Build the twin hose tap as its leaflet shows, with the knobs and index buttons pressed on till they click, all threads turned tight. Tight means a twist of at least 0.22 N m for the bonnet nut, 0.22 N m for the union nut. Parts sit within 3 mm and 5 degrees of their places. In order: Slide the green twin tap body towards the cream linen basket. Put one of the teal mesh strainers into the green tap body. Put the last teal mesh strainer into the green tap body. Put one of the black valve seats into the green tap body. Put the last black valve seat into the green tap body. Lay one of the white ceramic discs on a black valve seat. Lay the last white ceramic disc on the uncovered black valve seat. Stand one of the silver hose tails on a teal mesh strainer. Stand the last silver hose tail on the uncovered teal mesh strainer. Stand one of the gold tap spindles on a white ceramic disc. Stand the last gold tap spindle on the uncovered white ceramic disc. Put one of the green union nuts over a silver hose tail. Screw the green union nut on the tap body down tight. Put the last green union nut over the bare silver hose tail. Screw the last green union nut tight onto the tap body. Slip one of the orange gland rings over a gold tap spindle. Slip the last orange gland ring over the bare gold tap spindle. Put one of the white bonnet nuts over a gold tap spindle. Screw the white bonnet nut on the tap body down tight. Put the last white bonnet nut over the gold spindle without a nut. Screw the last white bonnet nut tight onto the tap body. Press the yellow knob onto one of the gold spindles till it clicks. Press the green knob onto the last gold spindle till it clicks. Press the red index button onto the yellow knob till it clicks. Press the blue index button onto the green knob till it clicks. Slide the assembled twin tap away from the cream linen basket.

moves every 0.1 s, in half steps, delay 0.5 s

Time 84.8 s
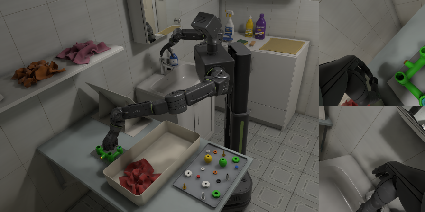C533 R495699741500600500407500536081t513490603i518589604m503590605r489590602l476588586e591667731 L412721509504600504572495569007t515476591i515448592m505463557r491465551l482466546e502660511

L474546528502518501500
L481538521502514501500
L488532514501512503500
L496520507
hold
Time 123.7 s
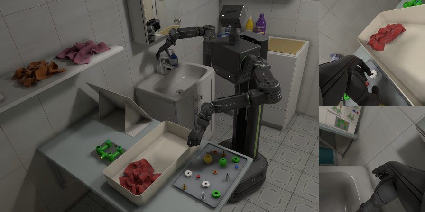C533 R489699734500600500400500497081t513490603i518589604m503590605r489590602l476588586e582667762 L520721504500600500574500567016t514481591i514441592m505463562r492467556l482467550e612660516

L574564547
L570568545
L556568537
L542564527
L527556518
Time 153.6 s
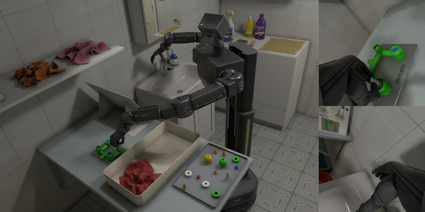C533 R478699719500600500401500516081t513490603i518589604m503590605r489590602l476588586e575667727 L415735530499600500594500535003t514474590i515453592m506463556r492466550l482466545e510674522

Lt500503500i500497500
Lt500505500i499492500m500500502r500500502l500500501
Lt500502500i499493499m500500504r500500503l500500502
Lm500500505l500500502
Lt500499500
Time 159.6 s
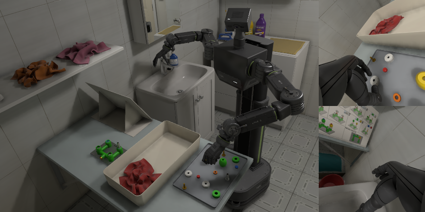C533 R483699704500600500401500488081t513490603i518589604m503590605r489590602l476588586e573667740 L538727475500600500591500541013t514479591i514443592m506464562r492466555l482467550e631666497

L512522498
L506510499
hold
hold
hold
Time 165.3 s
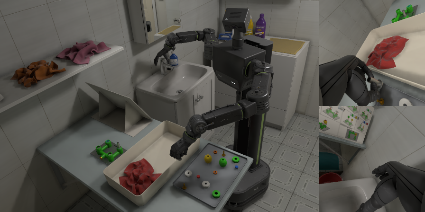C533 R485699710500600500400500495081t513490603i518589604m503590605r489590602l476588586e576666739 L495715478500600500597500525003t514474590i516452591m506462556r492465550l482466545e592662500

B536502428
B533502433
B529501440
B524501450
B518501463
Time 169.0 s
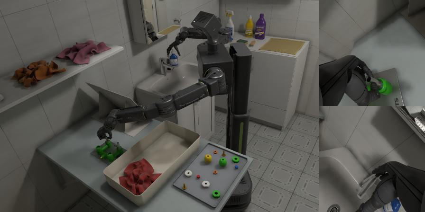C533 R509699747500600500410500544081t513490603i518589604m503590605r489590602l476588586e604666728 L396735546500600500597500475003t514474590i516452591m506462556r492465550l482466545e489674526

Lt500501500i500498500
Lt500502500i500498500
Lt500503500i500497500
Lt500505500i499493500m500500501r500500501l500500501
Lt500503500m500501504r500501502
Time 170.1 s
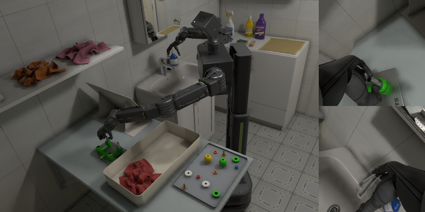C533 R509699747500600500410500544081t513490603i518589604m503590605r489590602l476588586e604666728 L396735546500600500597500475012t514479590i515445591m506463557r492465551l482466546e489675526

L520450484l500500501e513464468
L537450465l500500501
L555450450
L570454434
L581458423
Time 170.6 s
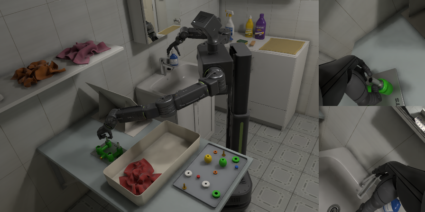C533 R509699747500600500410500544081t513490603i518589604m503590605r489590602l476588586e604666728 L396733546500600500597500475012t514478590i515443591m506463562r492467555l482466548e489674525

L588466418
L586478422
L571498436
L551514453
L529518472
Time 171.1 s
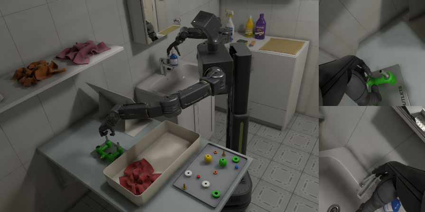C533 R509699747500600500410500544081t513490603i518589604m503590605r489590602l476588586e604666728 L403723539500600500597500475012t514478590i515443591m506463562r492466555l482467550e497666513

L514512487
hold
hold
hold
L503498499 B500500501
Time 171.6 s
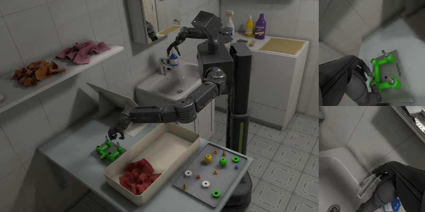C533 R509699747500600500410500544081t513490603i518589604m503590605r489590602l476588586e604666728 L419720525499600500597501475012t514478590i515443591m506463562r492466555l482467550e512664498

B498501510
B494503525
B490505542
B486506555
B484506563
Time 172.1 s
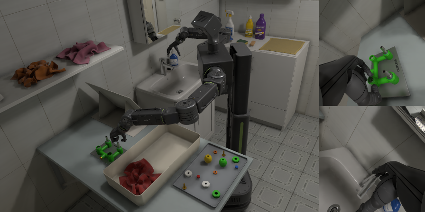C533 R509699747500600500410500544081t513490603i518589604m503590605r489590602l476588586e604666728 L420721523500600500597500475012t514478590i515443591m506463562r492466555l482467550e513665497

B483507568
B484507568
B485506562
B487505552
B490504539
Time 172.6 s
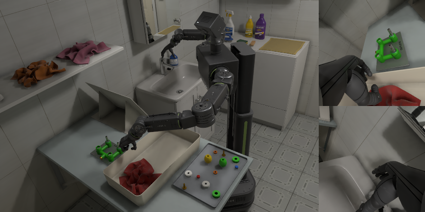C533 R496699735500600500405500532081t513490603i518589604m503590605r489590602l476588586e595666728 L439721500500600500599500488012t514478590i515443591m506463562r492466555l482467550e531665489

B495503523
hold
hold
hold
hold
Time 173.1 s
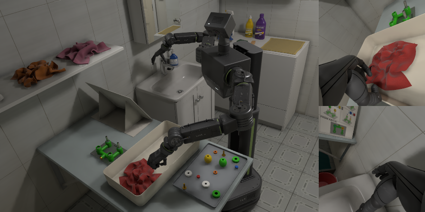C533 R479699711500600500400500510081t513490603i518589604m503590605r489590602l476588586e575666727 L475721470500600500599500511012t514478590i515443591m506463562r492466555l482467550e569665479

hold
hold
hold
hold
hold
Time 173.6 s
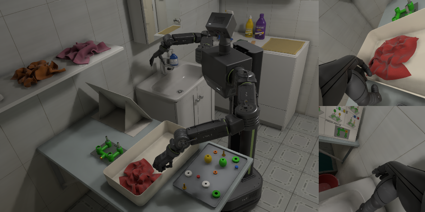C533 R476699708500600500400500507081t513490603i518589604m503590605r489590602l476588586e572666726 L479722467500600500599500513012t514478590i515443591m506463562r492466555l482467550e575665478

hold
hold
L521502494
L541506487
L568516478
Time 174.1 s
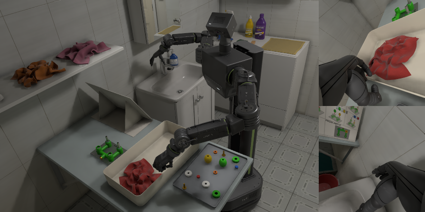C533 R477699708500600500400500507081t513490603i518589604m503590605r489590602l476588586e572666726 L479721467500600500599500513012t514478590i515443591m506463562r492466555l482467550e575665478

L585528472
L590544471
L581556473
L560564479
L541564487
L525556493
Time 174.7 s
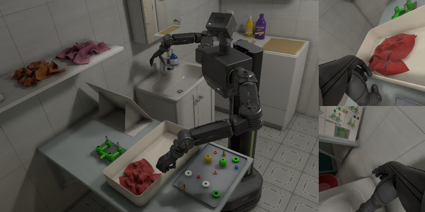C533 R477699708500600500400500507081t513490603i518589604m503590605r489590602l476588586e572666726 L484723465500600500599500513012t514478590i515443591m506463562r492466555l482467550e580665477

L513544497
L507528499
hold
hold
hold
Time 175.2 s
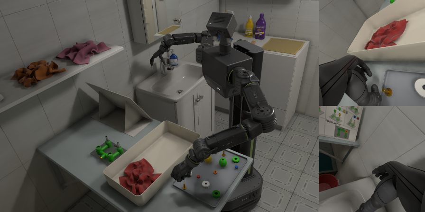C533 R477699708500600500400500507081t513490603i518589604m503590605r489590602l476588586e572666726 L499734460500600500599500513012t514478590i515443591m506463562r492466555l482467550e592669476

hold
L500508500t500499500i500501500
L500518500t500497499i500503499m500500498r500500498l500500498
L500524500t500499500i500501500m499500500r499500500l500500499
L501524502t500497499i500503499m500500499r500500499l500500499
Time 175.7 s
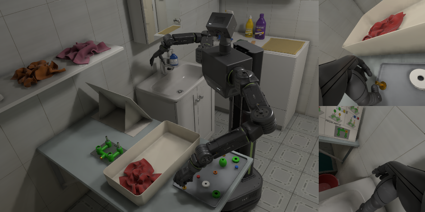C533 R477699708500600500400500507081t513490603i518589604m503590605r489590602l476588586e572666726 L501740460500600500599500513012t514478590i515443591m506463562r492466555l482467550e592671476

L501518502t500500501i500499501m500500501r500500501l500500501
L501512502m500500501
L503506500
hold
hold
hold
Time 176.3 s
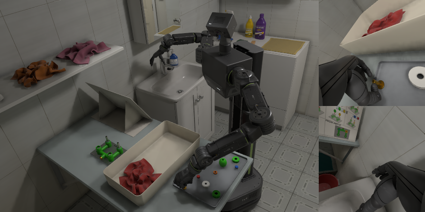C533 R477699708500600500400500507081t513490603i518589604m503590605r489590602l476588586e572666726 L501744459500600500599500513009t514476590i515446591m505463561r492466555l482467549e591672476

Lt500497500i500503500
Lt500495500i500505500
Li500505500
Li500505500
Li501505500
Lt500499500i501506500
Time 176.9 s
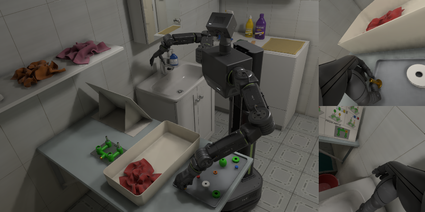C533 R477699708500600500400500507081t513490603i518589604m503590605r489590602l476588586e572666726 L501746459500600500599500513009t514476591i515445592m505463562r492466555l482467550e590672477

Lt500498500i501506500
Lt500500499i500501499
Lt500497498i500502497m500500499r500500499l500500499
Lt501497498m500500497r500500497l500500498
Lt501496498i501504498
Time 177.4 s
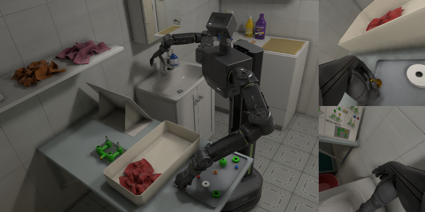C533 R477699708500600500400500507081t513490603i518589604m503590605r489590602l476588586e572666726 L501746459500600500599500513001t514471591i515452592m505464562r492466555l482467550e590672477

L501490502m500500497l501500498
L501480502m500500497r500500498l501500498
L500466500i500503499r500500498
L498456501m500500498l500500498e506480498
L494444502500498500500
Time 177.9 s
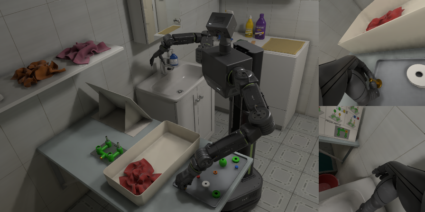C533 R477699708500600500400500507081t513490603i518589604m503590605r489590602l476588586e572666726 L501746459500600500599500513000t514471590i516454591m505463560r492466553l482467549e590672477

L485436504500494500500r500499499l500499499
L474428506500488500500
L461424509500486500500
L440422513500484500500
L422424515500482500500
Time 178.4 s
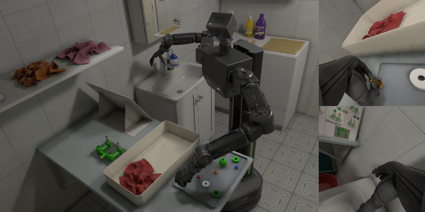C533 R477699708500600500400500507081t513490603i518589604m503590605r489590602l476588586e572666726 L500740459500600500599500513000t515471590i516454592m505463556r492466551l482467546e591671476

L406432518500480500500
L394442519498478501500
L386454521498478501500
L387466523498480501500e384484535
L404488519500482503500e403492536
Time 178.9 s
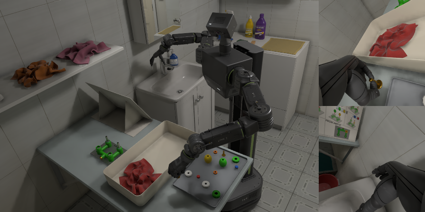C533 R477699708500600500400500507081t513490603i518589604m503590605r489590602l476588586e572666726 L492725461500600500598500522000t515471590i516454592m505463556r492465550l482466545e589666476

L429506514500486503500e423498532
L461514509e454508520
L483510504498496501500e476502512
Le491500505
hold
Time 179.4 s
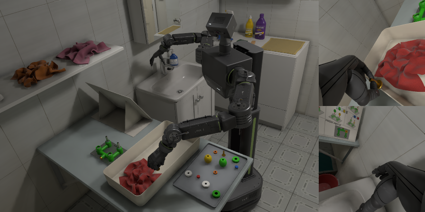C533 R477699708500600500400500507081t513490603i518589604m503590605r489590602l476588586e572666726 L470715465501600501593499536000t515471590i516454592m505463556r492465550l482466545e568663480

hold
hold
B501499495
B506497482
B511494465
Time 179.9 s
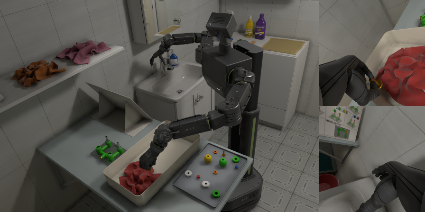C533 R477699708500600500400500507081t513490603i518589604m503590605r489590602l476588586e572666726 L462717466500600500591500541000t515471590i516454592m505463556r492465550l482466545e558663485

B516491450
B519489440
L500498503 B520488437
B518489441
B515491451
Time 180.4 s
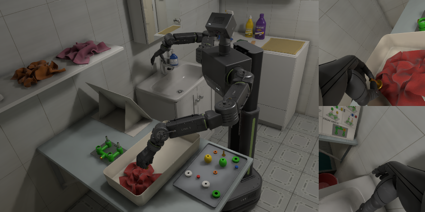C533 R479699712500600500401500511081t513490603i518589604m503590605r489590602l476588586e574666726 L456716471499600500593501538000t515471590i516454592m505463556r492465550l482466545e554663486

Lt500497500i501504498 B510494467
B504497486
hold
hold
hold
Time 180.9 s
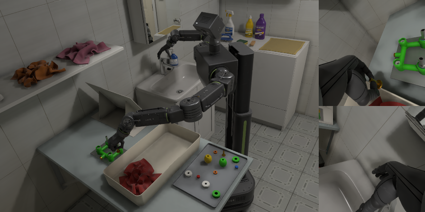C533 R492700736500600499405500532081t513490603i518589604m503590605r489590602l476588586e588666729 L418717505500600500599500517000t515471590i516454592m505463556r492465550l482466545e519663498

hold
hold
hold
hold
hold
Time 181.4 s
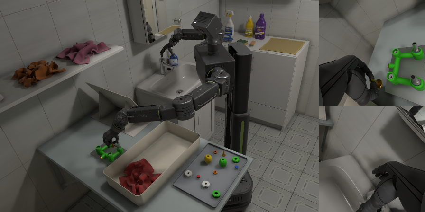C533 R496699740500600500406500535081t513490603i518589604m503590605r489590602l476588586e592666730 L413716512500600500599500513000t514471591i516454592m505463556r492465550l482466545e510663503

hold
hold
L492510504500498500500
L484524509500496500500
L474538514500494500500
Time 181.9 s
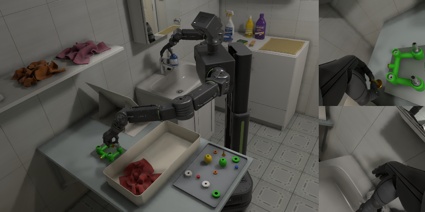C533 R496699740500600500406500535081t513490603i518589604m503590605r489590602l476588586e592666730 L413717512500600500599500513000t514471591i516454592m505463556r492465550l482466545e509663503

L467548516500492500500
L467548516500490500500
L471546514
L481538511499494502500
L488530507499494502500
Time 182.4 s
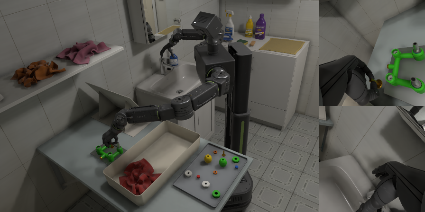C533 R496699740500600500406500535081t513490603i518589604m503590605r489590602l476588586e592666730 L411719513500600500599500515000t514471591i516454592m505463556r492465550l482466545e508663504

L495520504
hold
hold
hold
hold
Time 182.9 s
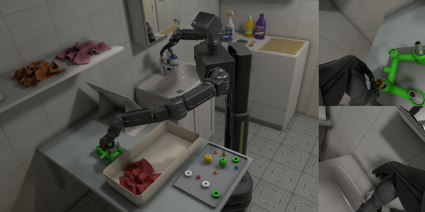C533 R495699740500600500406500535081t513490603i518589604m503590605r489590602l476588586e592666730 L404729516500600500598500520000t514471591i516454592m505463556r492465550l482466545e501669512

L501502498
L502506497
L502512497t501496498i500503498
L502514497
L503516499
L503514499
L503510499
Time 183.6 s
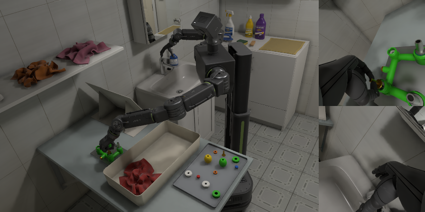C533 R496699740500600500406500535081t513490603i518589604m503590605r489590602l476588586e592666730 L404731517500600500598500521000t514471591i516454592m505463556r492465550l482466545e500671514

L503508499
hold
hold
hold
hold
